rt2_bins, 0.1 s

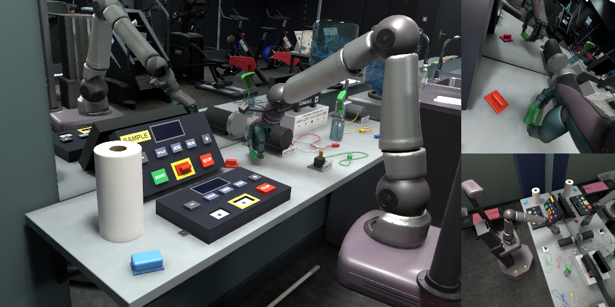R 532 -168 45, 0 0 -100, 76 -65 0, 39, tips 15 19 125, 23 73 126, 6 73 125, -10 40 59, -21 40 54. Base. Camera -30 942 514, 48 -80 -36, -85 -53 5

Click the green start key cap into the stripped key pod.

0 124 143 133 128 127 148 191 128 128 128 128 128 128 128 128 128 128 128 128 128 128 128 128 128 128
